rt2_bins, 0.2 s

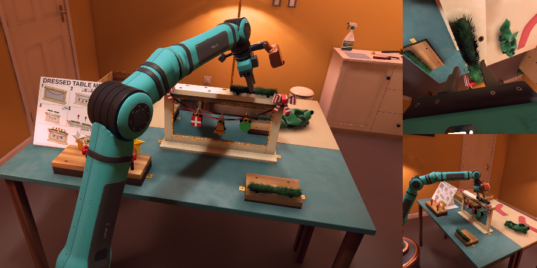R 810 -376 335, 21 -36 -91, 98 4 20, 46. Base. Camera -316 -377 739, 85 14 -50, 19 -98 5

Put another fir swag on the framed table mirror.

0 98 120 132 128 126 128 149 128 128 128
